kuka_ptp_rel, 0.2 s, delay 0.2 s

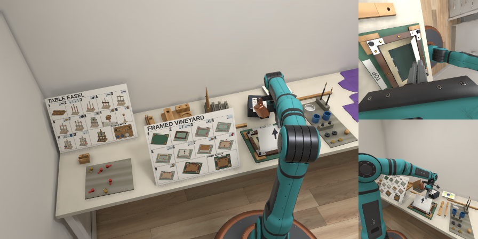R joints 18 -2 112 -11 102 -109, 465 -174 899, -57 -1 -82, -82 -3 57, 1. Base. Camera -475 451 2008, 70 -10 -70, -20 -98 -6

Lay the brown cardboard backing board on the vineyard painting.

PTP_REL {A1 -0.02, A2 0.25, A3 -0.20, A4 0.01, A5 -0.05, A6 0.03}
GRIP(26.8)
